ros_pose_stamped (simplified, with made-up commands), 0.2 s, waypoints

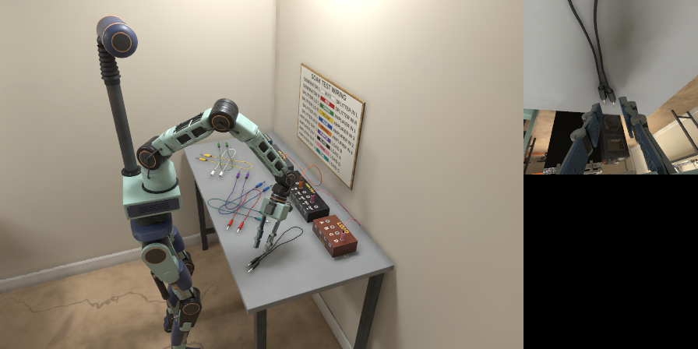R 371 -320 76, -46 -35 -82, 60 -80 0, 33. Base. Camera 41 -1360 1098, 25 80 -54, 95 -30 0
pose: {position: {x: 0.3712, y: -0.3201, z: 0.0757}, orientation: {x: 0.904, y: 0.303, z: -0.286, w: 0.098}}
gripper: {position: 0.0332}
base: {forward: 0.0000, left: 0.0000, turn_left: 0.000}

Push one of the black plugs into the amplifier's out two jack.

pose: {position: {x: 0.3694, y: -0.3227, z: 0.0747}, orientation: {x: 0.904, y: 0.303, z: -0.286, w: 0.098}}
gripper: {position: 0.0192}
base: {forward: 0.0000, left: -0.0001, turn_left: 0.000}
